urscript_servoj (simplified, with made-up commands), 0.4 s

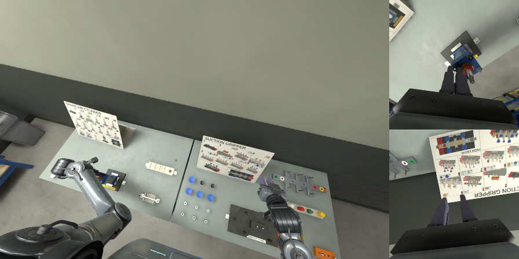R joints -38 12 11 136 -20 -51 26, 363 -300 314, 71 0 -71, 0 100 -1, 30. L joints -1 3 64 92 29 -94 36, 166 625 169, 0 0 -100, -77 -64 0, 9. Torso joints 700. Base. Head 15 64. Camera 220 16 992, 42 11 -90, 26 -97 0
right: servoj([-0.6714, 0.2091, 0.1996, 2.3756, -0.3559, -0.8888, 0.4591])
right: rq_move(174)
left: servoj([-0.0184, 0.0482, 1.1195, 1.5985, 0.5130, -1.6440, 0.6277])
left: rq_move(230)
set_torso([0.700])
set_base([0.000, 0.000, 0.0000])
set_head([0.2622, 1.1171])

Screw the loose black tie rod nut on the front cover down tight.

left: servoj([0.0014, 0.0265, 1.2071, 1.6122, 0.0937, -1.6367, 0.0340])
left: rq_move(238)
set_base([0.000, 0.000, 0.0001])
set_head([0.2638, 1.1173])
